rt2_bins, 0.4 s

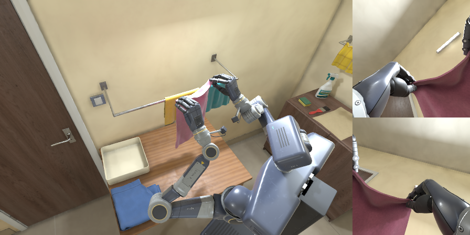R 471 -73 1575, 98 17 -3, 3 0 100, 0, tips 16 41 125, 22 55 127, 2 49 126, -13 47 122, -27 49 110. L 471 121 1574, 98 -18 -3, -3 0 -100, 0, tips 15 -39 125, 21 -53 126, 3 -51 128, -12 -47 122, -28 -49 109. Base. Camera 14 606 2159, 50 -48 -72, -70 -72 0

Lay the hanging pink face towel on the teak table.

0 128 128 96 128 128 128 255 128 128 128 128 128 128 128 128 128 128 128 128 128 128 128 128 129 96 128 128 128 255 128 128 128 128 128 128 128 128 128 128 128 128 128 128 128 128 128 128
